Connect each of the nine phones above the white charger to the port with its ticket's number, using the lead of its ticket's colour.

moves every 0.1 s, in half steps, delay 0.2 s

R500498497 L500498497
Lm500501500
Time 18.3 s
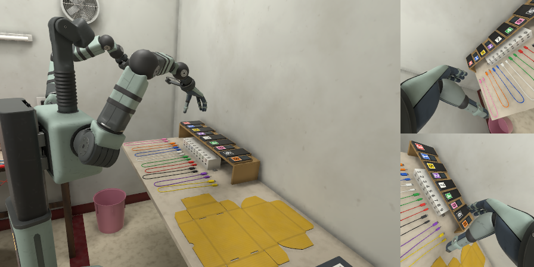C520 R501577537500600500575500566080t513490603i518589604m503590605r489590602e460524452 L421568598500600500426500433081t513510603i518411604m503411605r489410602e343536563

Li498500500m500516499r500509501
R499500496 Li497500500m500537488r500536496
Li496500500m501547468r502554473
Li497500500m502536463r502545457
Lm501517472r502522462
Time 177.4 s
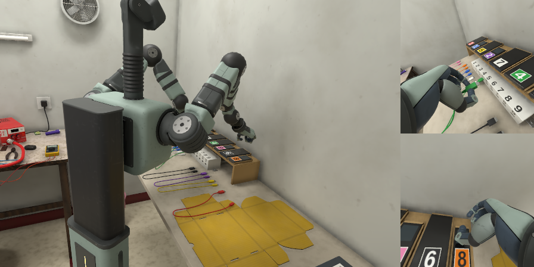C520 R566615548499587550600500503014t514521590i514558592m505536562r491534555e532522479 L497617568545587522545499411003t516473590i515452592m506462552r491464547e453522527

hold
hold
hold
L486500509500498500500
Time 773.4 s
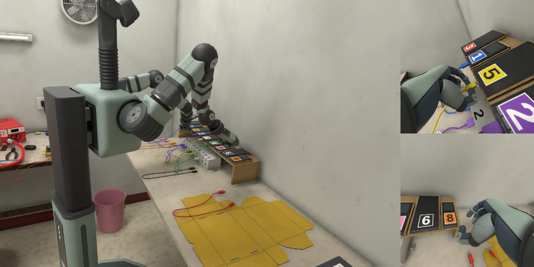C520 R544614528511587549597500477014t514521591i514559592m506536562r492533555e506516476 L495639631534591522555499417002t517472590i517452592m505462553r492464547e450551569

Lt500495498
hold
hold
L496498500503506504500t500496498m500500501
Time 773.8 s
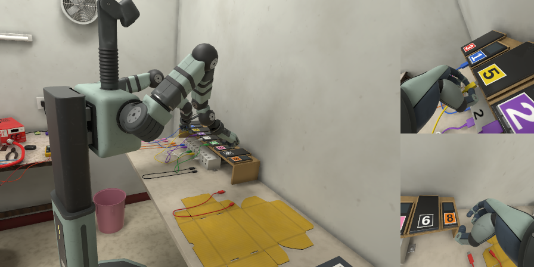C520 R544614528511587549597500477014t514521591i514559592m506536562r492533555e506516476 L495639631534591522555499417003t517473590i516452592m505462552r492464547e450551569

L496498500504512504500r500500501
L497496501506514505500i500503498m500500502
L496498500506514505500t499497499
L496498500506514505500r500501501
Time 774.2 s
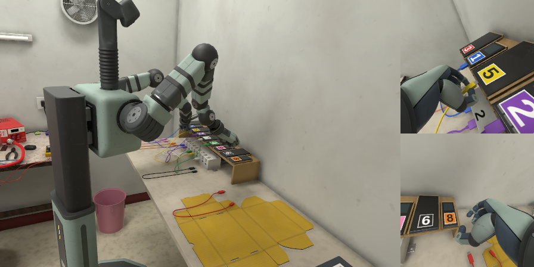C520 R544614528511587549597500477014t514521591i514559592m506536562r492533555e506516476 L495639631533592522550502414003t517473590i516452592m505462553r492464547e450550569

L496498500506512505500m500501501
L498498499504508502500m500501501r500501501
L498498499i500503499r500500501
Lm500500501
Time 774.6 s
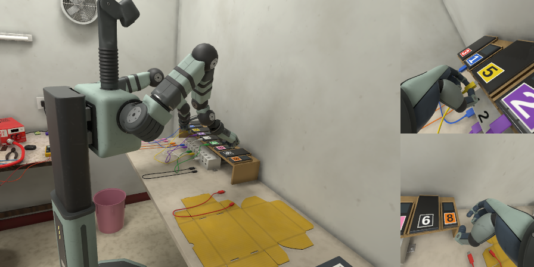C520 R544614528511587549597500477014t514521591i514559592m506536562r492533555e506516476 L494639631532592523541508409003t516473590i515452592m505463554r492465548e450549568

hold
L496498498499500502500
L498496499496500507500i501504498
L498496499495498511500
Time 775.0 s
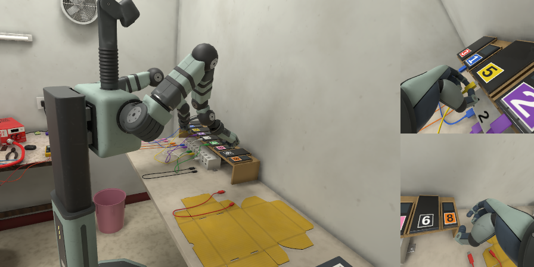C520 R544614528511587549597500477014t514521591i514559592m506536562r492533555e506516476 L494639631532592522541508409003t516473590i515452592m505463555r492465549e450549568

L498496499494498513500
L499496497494498513500t500496498
L501498498496498509500m500500499
L502498501
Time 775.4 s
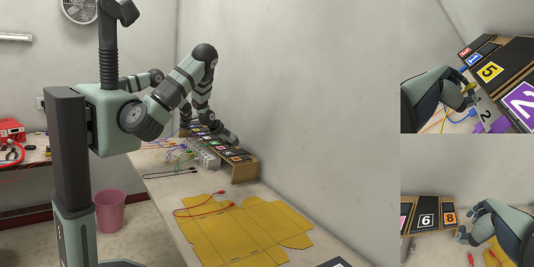C520 R544614528511587549597500477014t514521591i514559592m506536562r492533555e506516476 L494638631524595519541508409003t516473591i516452592m505463555r492465549e451550567

L502498501496500498500
L500498500493500496500
L499498502491500496500
L499500502494500495500
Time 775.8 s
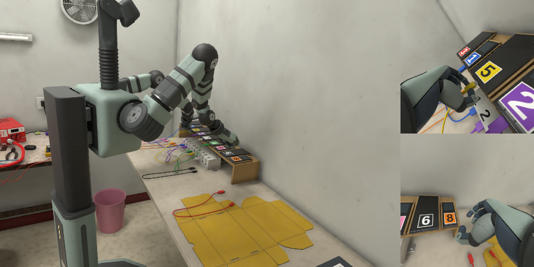C520 R544614528511587549597500477014t514521591i514559592m506536562r492533555e506516476 L495638631522596516542506409002t516473590i516452592m505463555r492465549e452552567

L499500502503500499500
L500500500509500504500i501504498r500500499
L501498498514500507500t501495498i501505497m500499499
L501496498514500507500t502494498i501506497r500499498
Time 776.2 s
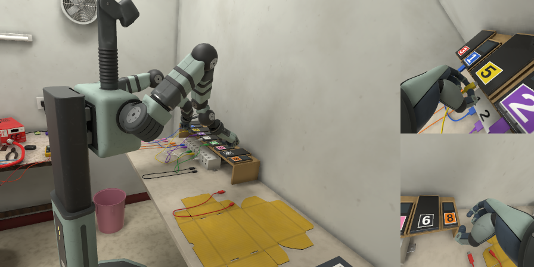C520 R544614528511587549597500477014t514521591i514559592m506536562r492533555e506516476 L495638632523596515542504409002t515473590i516452592m505463555r492465549e451551568

L501498498511500505500t502493497i501507496
L503498499t502492497m500500499
L502498501496500498500i501508496
L501498503489500495500
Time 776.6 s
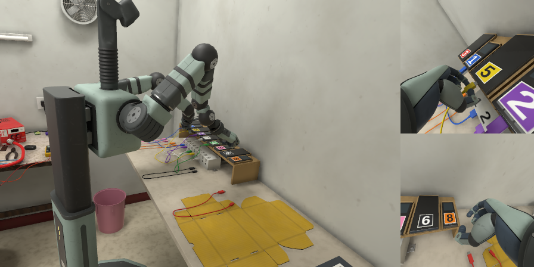C520 R544614528511587549597500477014t514521591i514559592m506536562r492533555e506516476 L495638631519596522541513410003t515473590i516452591m505462554r492464547e454554565

L501498503489500495500
L502498501491500496500
L502498501499500497500
L502498501504502500500
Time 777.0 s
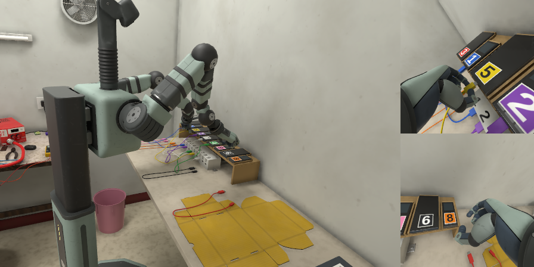C520 R544614528511587549597500477014t514521591i514559592m506536562r492533555e506516476 L495638632521596517542507409003t515473590i515453592m505462553r492464547e452553567

L503498499504502502500
L503500499502500501500
L502500501
hold
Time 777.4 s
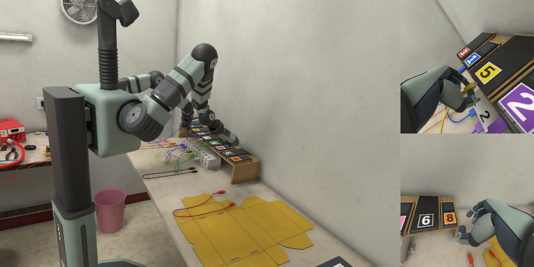C520 R544614528511587549597500477014t514521591i514559592m506536562r492533555e506516476 L495638632522596517541507409003t515473590i515453592m505462553r492464547e452552567

hold
hold
L500498500
L498498499
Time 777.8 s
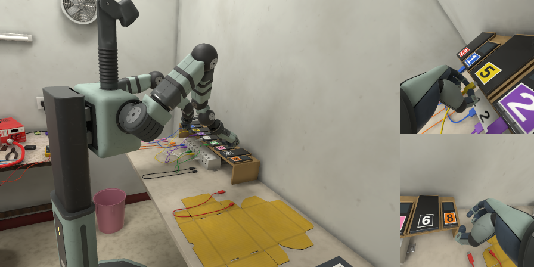C520 R544614528511587549597500477014t514521591i514559592m506536562r492533555e506516476 L495638632522596518541507409003t515473590i515453592m505462553r492464547e452553567

L496500498
hold
L496500498
L496500498
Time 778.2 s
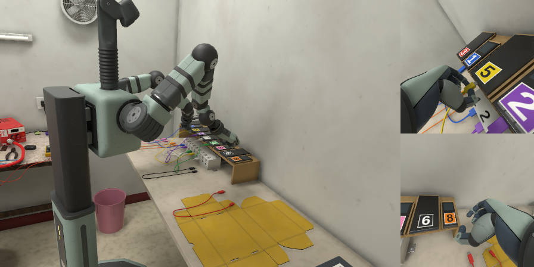C520 R544614528511587549597500477014t514521591i514559592m506536562r492533555e506516476 L495638631522596518541507409003t516473590i515453592m505462553r492464547e452552567

Li501506497
Lt500495498i501504498
Lt500496498i501503498
Lm500500501r500500501
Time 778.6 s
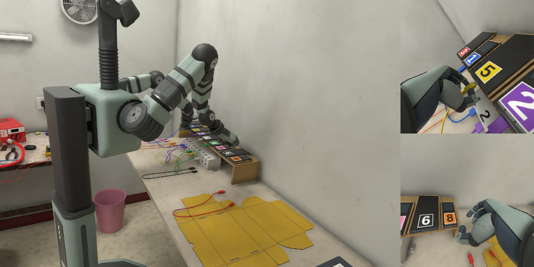C520 R544614528511587549597500477014t514521591i514559592m506536562r492533555e506516476 L495638631522596518541507409003t516473590i515453592m505462553r492464547e452552567

hold
Lr500501501
hold
L501498498
hold
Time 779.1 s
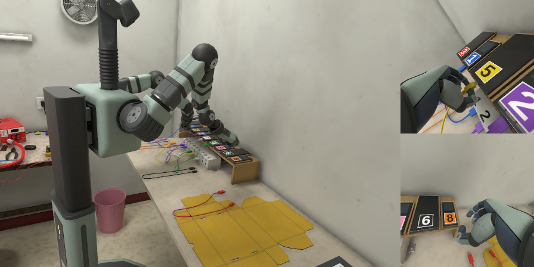C520 R544614528511587549597500477014t514521591i514559592m506536562r492533555e506516476 L495639631522596518541507409003t516473590i516452592m505462554r492464548e452552567

L502498501
Li500505498
L503500499t501495498r500499499
L504500500t501494497i501506497m500500499
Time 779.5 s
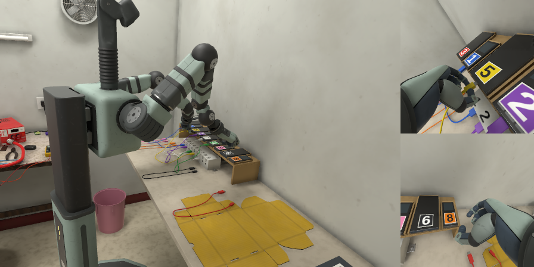C520 R544614528511587549597500477014t514521591i514559592m506536562r492533555e506516476 L495638632522596518542507409003t515473590i516452592m505462554r492465548e452553567

Lt501493497
Lt502492497i502508496
hold
Li501508496
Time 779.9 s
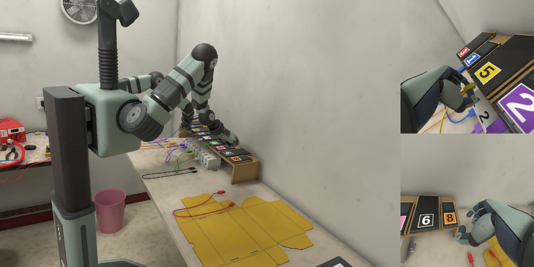C520 R544614528511587549597500477014t514521591i514559592m506536562r492533555e506516476 L495638632522596518542507409003t515472590i515452592m505462553r492464547e452553567

hold
Lt502490495i501510494
L504500500500496500500t503484491i503515490m500500501
L505500498500490500500t503481489i504518487
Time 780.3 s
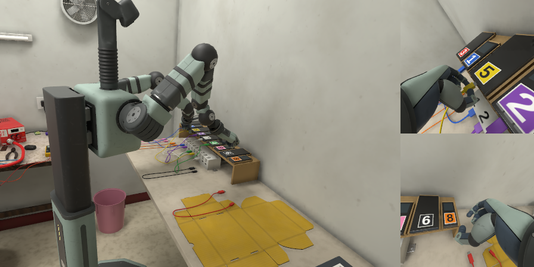C520 R544614528511587549597500477014t514521591i514559592m506536562r492533555e506516476 L496638632522596518542507409002t515472590i515452592m505462553r492464547e452553567

L508498497498490499500t504480489i505519487m500499500
L510498498496492498500i504519486m500500499
L509498500502492501500
L509498500507492504500
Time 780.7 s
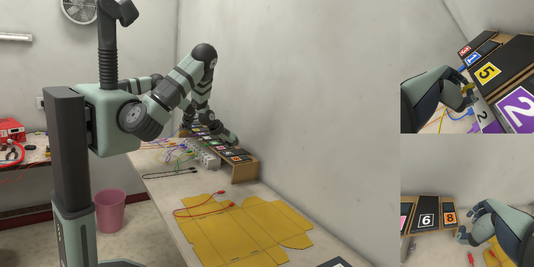C520 R544614528511587549597500477014t514521591i514559592m506536562r492533555e506516476 L496639632520596518547506412001t513471590i515452592m505462553r492464547e453556566

L512496499504492500500
L513496500499494497500
hold
hold
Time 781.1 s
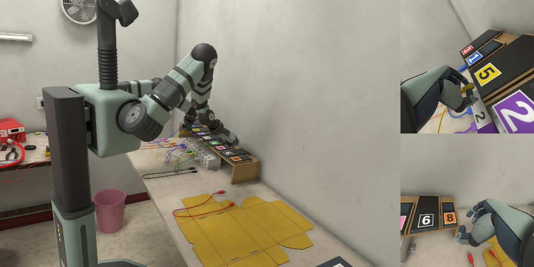C520 R544614528511587549597500477014t514521591i514559592m506536562r492533555e506516476 L496639632518596521553508416001t513471590i515452591m505462553r492464547e455560564

L511496501501500498500
hold
hold
L508496502495504497500
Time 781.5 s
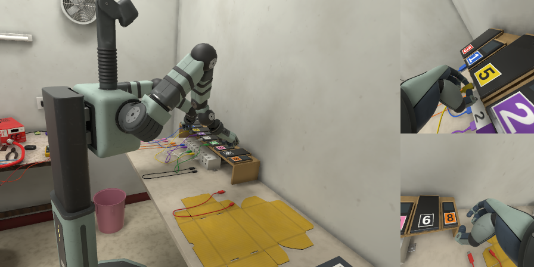C520 R544614528511587549597500477014t514521591i514559592m506536562r492533555e506516476 L496639632519596521554507416001t512471590i515452591m505462553r492464547e455561564

L506496501489508495500
L504496500486508493500
L503496499482506491500
L505496498480504490500t507481488i504519487r500500499
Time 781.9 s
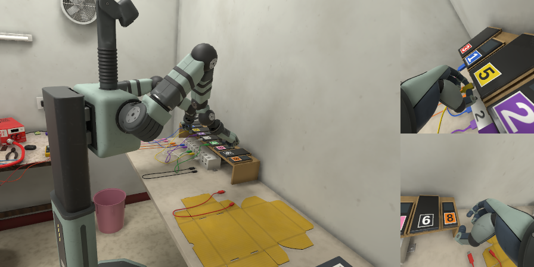C520 R544614528511587549597500477014t514521591i514559592m506536562r492533555e506517476 L496639632521597515552502414001t512471590i515452591m505462553r492464547e454558566

L505496498482502491500
L507496499487498491500
L509496500491496496500
L511496501500496500500
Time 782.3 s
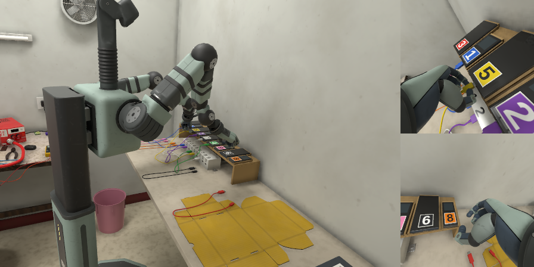C520 R544614528511587549597500477014t514521591i514559592m506536562r492533555e506516476 L496639631528596502550487414001t513471590i516453591m505462553r492464547e450554571

L511496501507496504500
hold
hold
L509496500503500499500
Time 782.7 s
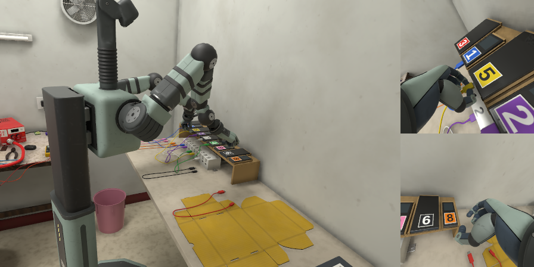C520 R544614528511587549597500477014t514521591i514559592m506536562r492533555e506516476 L496639631527596503553487416001t514471590i516453591m505462553r492464546e450556571

hold
hold
hold
hold
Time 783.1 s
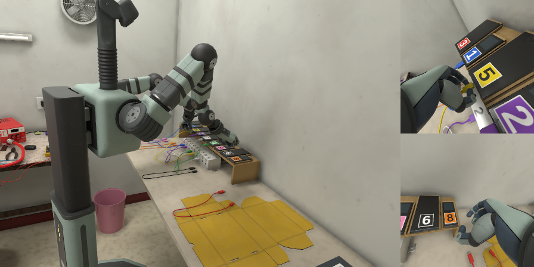C520 R544614528511587549597500477014t514521591i514559592m506536562r492533555e506516476 L497639631527596504554489417001t514471590i516453591m505462553r492464546e451556570

hold
hold
L511496501498500499500
L511496501498498499500
L513494502499496497500
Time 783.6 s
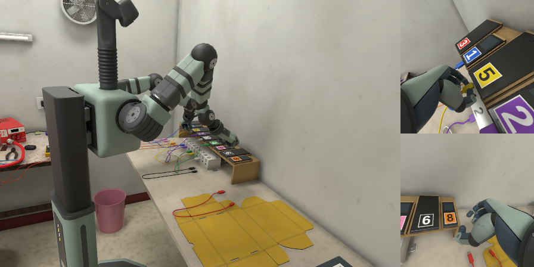C520 R544614528511587549597500477014t514521591i514559592m506536562r492533555e506516476 L497639631527596504554488417001t514471590i516453591m505462553r492464546e451556570

L515494501497494496500
L517494502497494496500
L519494503497494496500t504481489
hold
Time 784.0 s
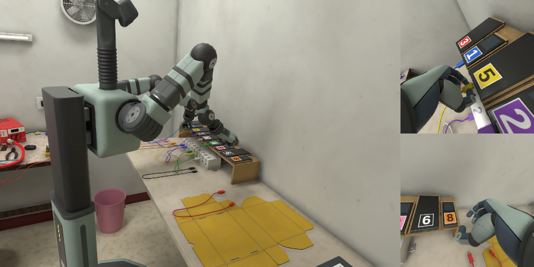C520 R544614528511587549597500477014t514521591i514559592m506536562r492533555e506516476 L497639631528596503558486420001t513471590i515452591m505462553r492464546e451558570

hold
hold
hold
L513496500500498500500t508480487i505522483
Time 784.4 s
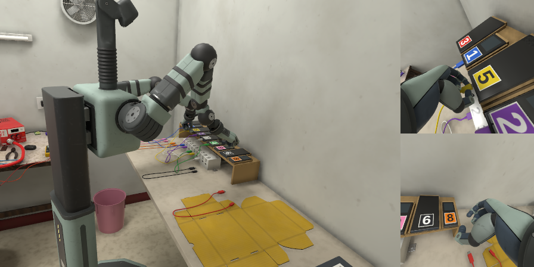C520 R544614528511587549597500477014t514521591i514559592m506536562r492533555e506517476 L498639632528596503560484422000t510470589i515452592m505462553r492464546e452560569

L513496500500494500500t509478484i506523480
L515494501501492498500t509477484i506524480
L516494499501492498500
L517496502501494498500
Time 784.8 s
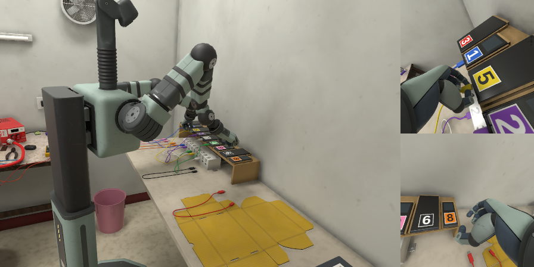C520 R544614528511587549597500477014t514521591i514559592m506536562r492533555e506517476 L498639632528596503563484424000t509469589i515452592m505462553r492464546e453562569

L517496502501494498500
L516494499
hold
hold
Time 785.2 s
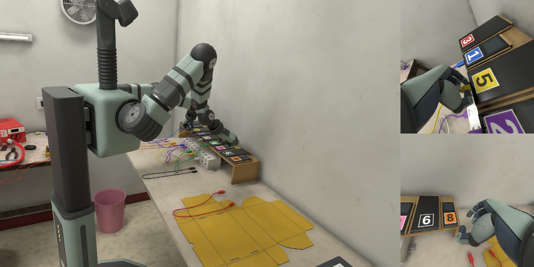C520 R544614528511587549597500477014t514521591i514559592m506536562r492533555e506517476 L499639632528596505568484428000t508469589i515452592m505462553r492464546e454566567

hold
L506496496502510501500
L502496496504520502500
L498496495505524503500
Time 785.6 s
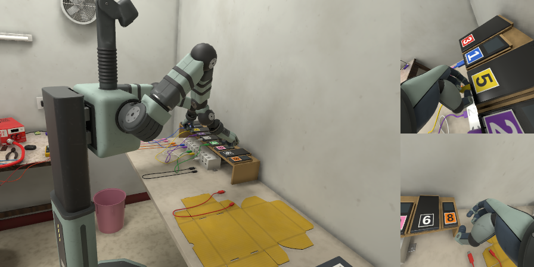C520 R544614528511587549597500477014t514521591i514559592m506536562r492533555e506516476 L499638632528596505567484428000t508469589i515452592m505462553r492464546e454566567

L496496494504522502500t507482488i504519486
L496496494502514501500t501493496i501508496
Lt498500500i500501500
Li500499500
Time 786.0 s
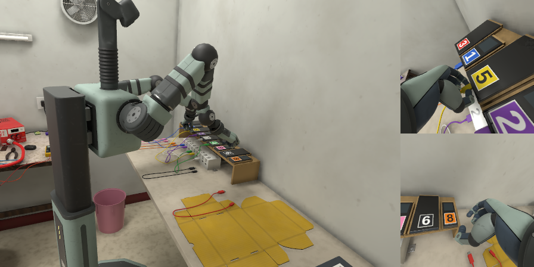C520 R544614528511587549597500477014t514521591i514559592m506536562r492533555e506516476 L498638632528596504556487418000t510470590i516452592m505462553r492464546e451558570

Lt499500499
Lt500500499i500500499
Lt500503499i500499499
Lt502506500i500496499m500501503r500501503
L497498496t504505500i500496498m500500505r500501504
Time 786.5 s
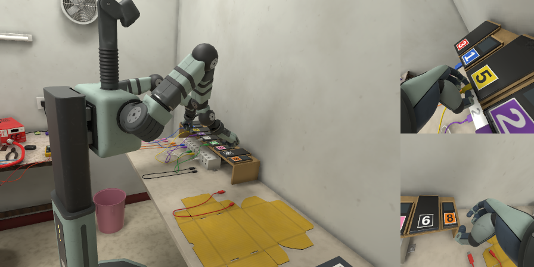C520 R544614528511587549597500477014t514521591i514559592m506536562r492533555e506516476 L498638632527596504555487417003t508471590i515449593m505462553r492464546e451557570

Lt505502501m500500506r500501504
R497498496500502500500 L495496497i500499500m500500505r500501505
R490500484497510501500 L491488496i500501501m500500504r500501504
R482500469493520501500 L483474494m500501503r500501504
